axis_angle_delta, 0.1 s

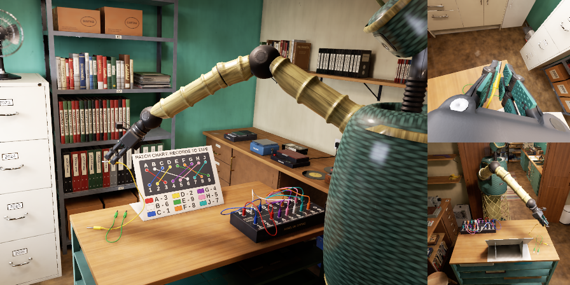R 1061 -25 1126, 58 35 -74, 51 -86 0, 12. Camera 12 919 1575, 50 -82 -26, -84 -53 5

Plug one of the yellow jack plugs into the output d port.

position: -0.3 -0.1 5.1; rotation: 0.21 -0.97 0.16 0.2; gripper: 0.0
